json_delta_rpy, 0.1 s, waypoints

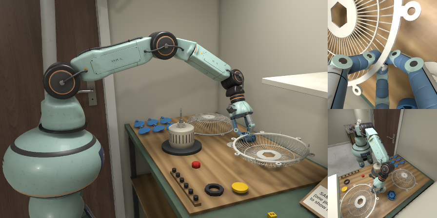R 661 -128 79, 1 -49 -87, -3 87 -49, 0, tips 0 -10 145, 4 3 146, -5 3 146. Base. Camera 19 -992 494, 31 91 -27, 94 -33 -3

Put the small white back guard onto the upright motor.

{"arm": {"position": {"x": -0.1, "y": 0.2, "z": 0.4}, "rotation": {"roll": -0.3, "pitch": 0.1, "yaw": 0.1}, "grip": 0.28, "thumb": {"thumb_x": 0.0, "thumb_y": 27.0, "thumb_z": -19.0}, "index": {"index_x": -33.7, "index_y": -19.3, "index_z": -34.6}, "middle": {"middle_x": 33.0, "middle_y": -18.7, "middle_z": -33.4}}, "base": {"forward": 0.5, "left": 0.4, "turn_left": 0.0}}
